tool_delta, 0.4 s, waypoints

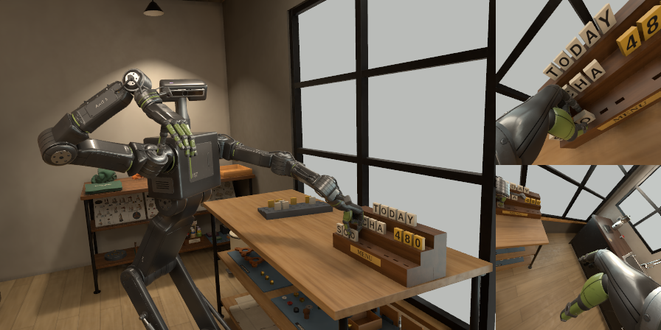R -205 101 989, 0 100 0, 88 0 -48, 96, tips 15 -12 123, 21 106 124, 4 106 125, -13 107 122, -28 104 102. L 373 468 1303, 6 99 10, -92 9 -38, 12, tips 15 -27 125, 15 -66 126, 7 -43 66, -10 -40 60, -22 -40 54. Base. Camera 566, -1 15 99, 100 6 0

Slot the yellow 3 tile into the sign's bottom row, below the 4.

R500500500t500500500 L489495465500500509507t500504500i500495500m499500507r500500504l500501504 B500500500
